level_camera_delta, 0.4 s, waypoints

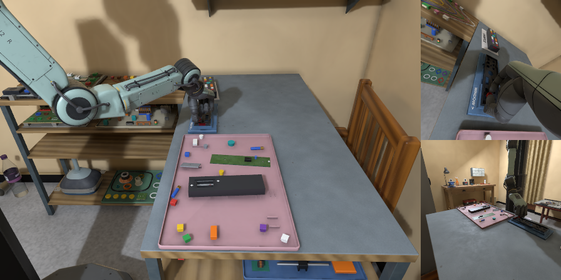R -57 520 1005, 0 100 1, 36 -1 93, 0, tips 22 41 129, 24 69 131, 8 52 82, -14 49 74. Camera 1359, -2 52 85, 100 3 0

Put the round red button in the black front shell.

R501504502501499499499t500502499i500497499m500500500r500500501
